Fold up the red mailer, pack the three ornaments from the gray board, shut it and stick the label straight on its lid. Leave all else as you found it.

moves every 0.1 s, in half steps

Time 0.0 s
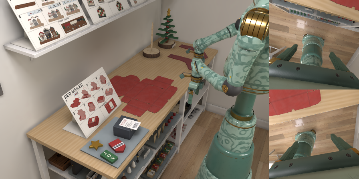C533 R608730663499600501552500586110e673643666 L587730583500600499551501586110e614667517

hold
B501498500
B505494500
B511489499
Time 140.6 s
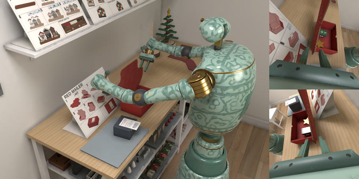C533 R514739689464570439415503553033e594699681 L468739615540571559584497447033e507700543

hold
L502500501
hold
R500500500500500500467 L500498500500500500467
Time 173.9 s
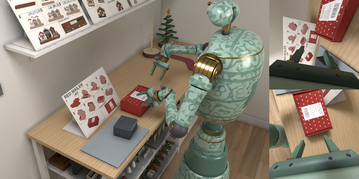C533 R537740666463591480422481559065e630693684 L507741596426550545543587474066e552716499

hold
hold
hold
hold
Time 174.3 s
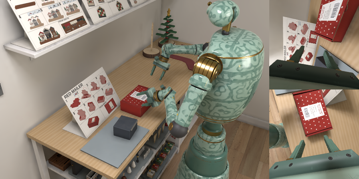C533 R537740666463591480422481559065e630693684 L507741596426550545543587474066e552716499

done
